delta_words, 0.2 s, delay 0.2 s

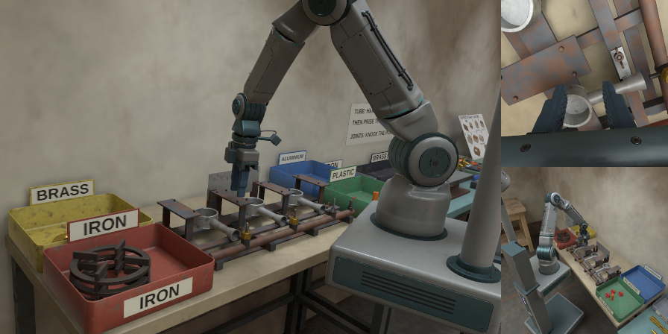R -1 360 1092, -5 100 2, 40 4 -92, 38. Base. Camera 470, 2 26 97, 100 -9 0

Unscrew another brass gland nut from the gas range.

R right 107 down 6 near 1 tipnear 1 cw 6 tipright 2 B500500500
